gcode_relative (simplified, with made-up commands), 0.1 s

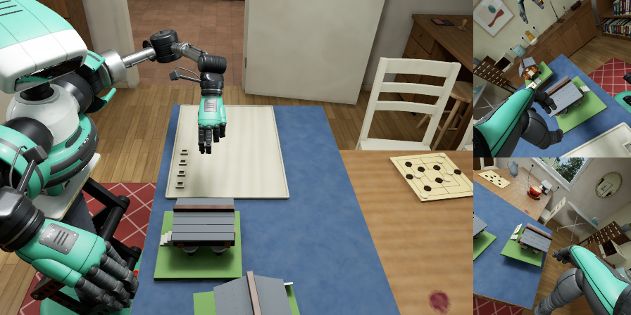R 378 -461 400, 0 0 -100, 100 0 0, 96, tips 15 -12 123, 21 106 124, 4 106 125, -13 107 122, -28 104 102. L 442 75 262, -2 -1 -100, -16 99 -1, 40, tips 15 -19 125, 24 -74 126, 6 -74 125, -10 -40 66, -22 -39 60. Base. Camera 621 -741 915, -8 76 -64, 99 13 3

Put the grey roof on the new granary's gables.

M2
